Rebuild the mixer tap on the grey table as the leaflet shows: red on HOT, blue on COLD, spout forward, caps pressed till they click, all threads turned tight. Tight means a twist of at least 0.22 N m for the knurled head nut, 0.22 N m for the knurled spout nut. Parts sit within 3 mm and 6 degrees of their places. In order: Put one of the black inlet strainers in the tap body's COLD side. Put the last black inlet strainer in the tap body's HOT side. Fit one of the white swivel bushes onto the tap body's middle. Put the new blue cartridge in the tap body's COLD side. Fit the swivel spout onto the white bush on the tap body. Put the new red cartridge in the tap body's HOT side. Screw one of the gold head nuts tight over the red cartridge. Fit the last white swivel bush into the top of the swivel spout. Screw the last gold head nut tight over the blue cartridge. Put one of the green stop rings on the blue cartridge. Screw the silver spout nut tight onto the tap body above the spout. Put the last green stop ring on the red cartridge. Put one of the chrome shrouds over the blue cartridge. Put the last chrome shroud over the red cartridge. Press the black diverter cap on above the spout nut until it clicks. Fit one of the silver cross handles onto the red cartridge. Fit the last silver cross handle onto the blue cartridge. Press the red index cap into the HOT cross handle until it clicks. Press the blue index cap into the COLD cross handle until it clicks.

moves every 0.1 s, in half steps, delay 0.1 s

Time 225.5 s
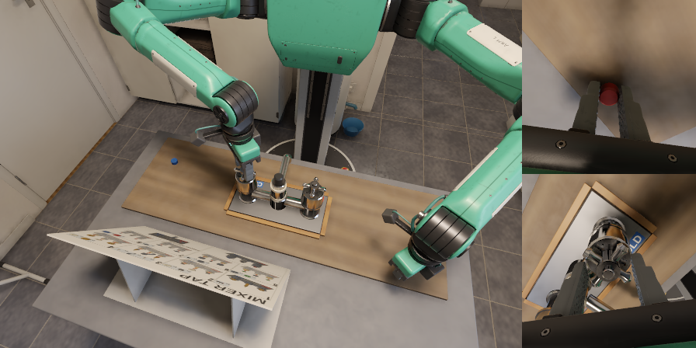C554 R482647364500600500453500588045e416571427 L574676306500600499588500547020e643601367

R452458529 L458450537
R429478542 L444444550
R414498551502500500496 L437440555
R409516554 L435442557
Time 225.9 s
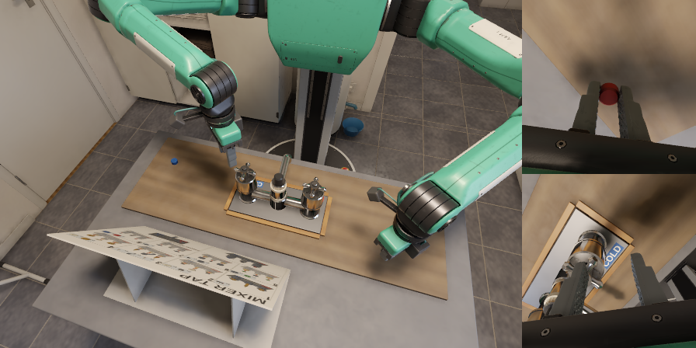C554 R468642372500600500453500588041e406570440 L563664316500600499588501547020e641596366

R412528552 L435446557
R414534551e454524571 L435446557
R416540549e460524570 L435448559e461472486
R418544549e462530568 L435450559e457470489
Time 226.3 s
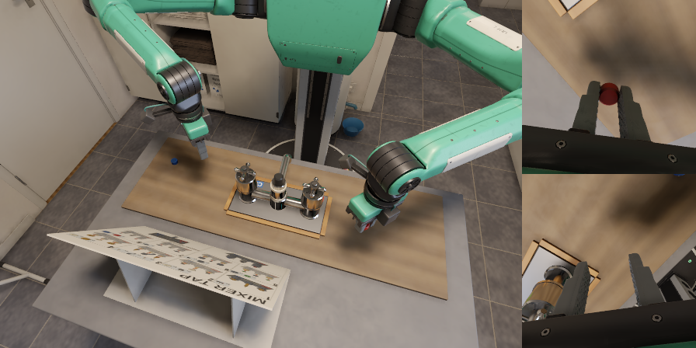C554 R449650383501600501453500588041e395576457 L548653329500600499588500547020e635591364

R418548549e466532569 L435450559
R420550547e473532563 L435454559
R429548542 L442460554
R440546535 L448468548
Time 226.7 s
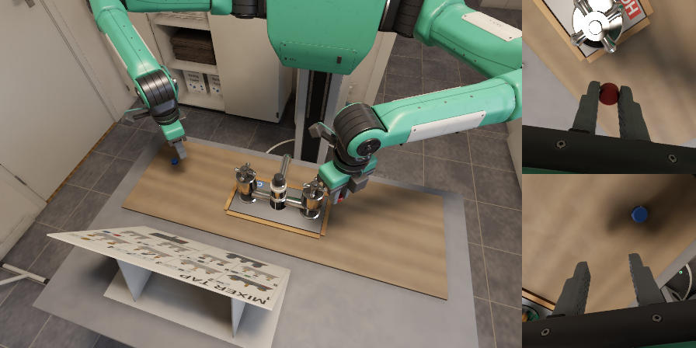C554 R431661393501600500453500588041e388583472 L533643341500600499588500547020e625585362

R454542529 L457476539
R465534522 L466486532
R478526516 L477494524
R491516509 L488502515
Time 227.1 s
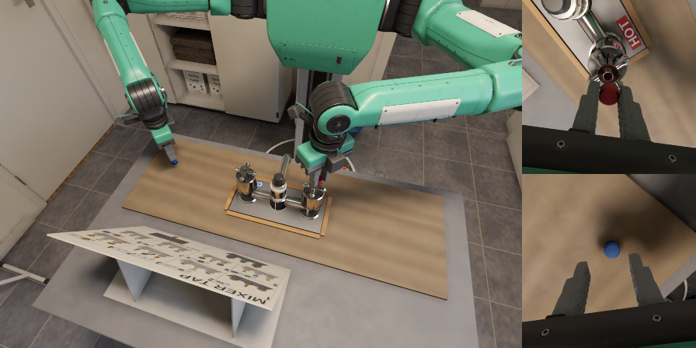C554 R423670397501600500453500588041e386587479 L525640348500600499588500547020e618583361

R498508504 L497504508
L502502504
R502500502 L502500502
hold
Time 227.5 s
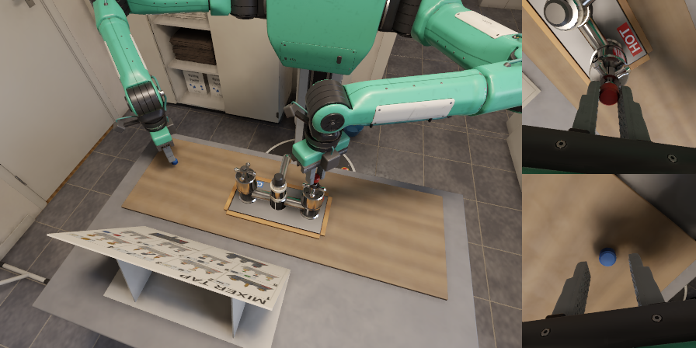C554 R422671398501600500453500588041e386588479 L524641349500600500588500547020e618583360

hold
hold
R504496500 L504498500
R506496499 L506500501
R506496499 L508500501
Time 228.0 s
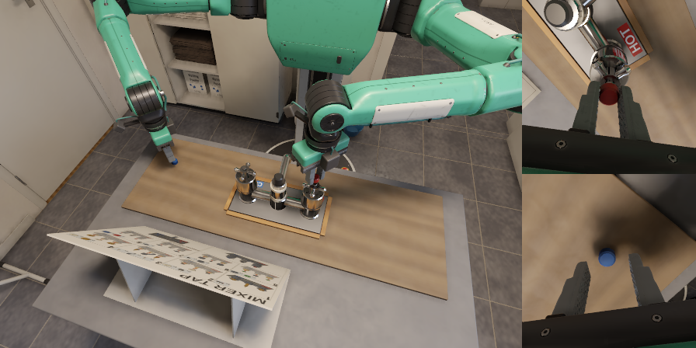C554 R422671398501600500453500588041e386588479 L524641349500600500588500547020e618584360

L506498501
hold
hold
L502508502
